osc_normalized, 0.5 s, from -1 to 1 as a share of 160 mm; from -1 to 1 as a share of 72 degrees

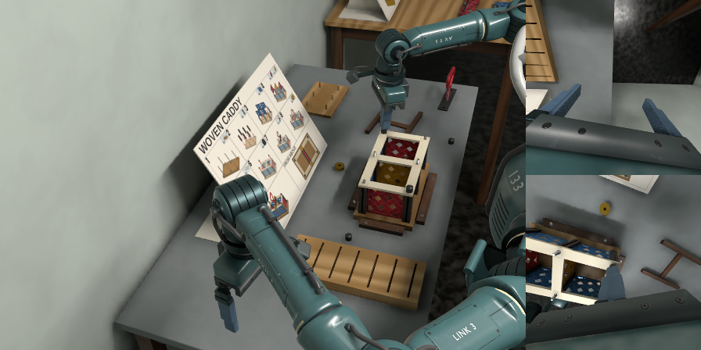R 475 -256 130, 2 0 -100, 66 -75 1, 0. L 415 399 215, 0 0 -100, 0 100 0, 110. Base. Camera 31 855 954, 46 -62 -63, -83 -55 -8

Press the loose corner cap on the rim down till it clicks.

[-0.027, 0.178, 0.402, 0.001, 0.003, 0.055, 0.42, 0.000, 0.000, 0.000, 0.000, 0.000, 0.000, -1.00, 0.000, 0.000, 0.000]
